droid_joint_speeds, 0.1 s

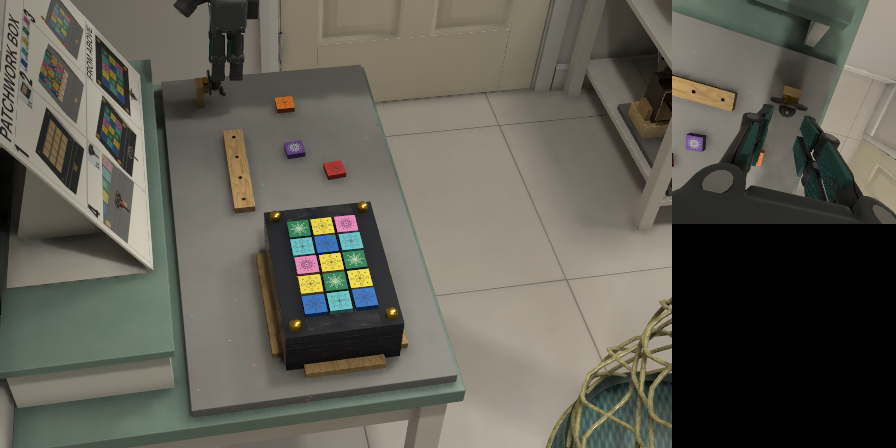R joints 122 22 37 67 -45 -67 4, 955 -243 904, 7 2 -100, 32 -95 0, 38. Torso joints 487. Camera 612 1012 1916, 8 -67 -74, -99 -15 3

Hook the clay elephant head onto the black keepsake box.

[-0.15, 0.03, 0.08, -0.01, -0.13, 0.07, 0.05, 0.66, -0.002]
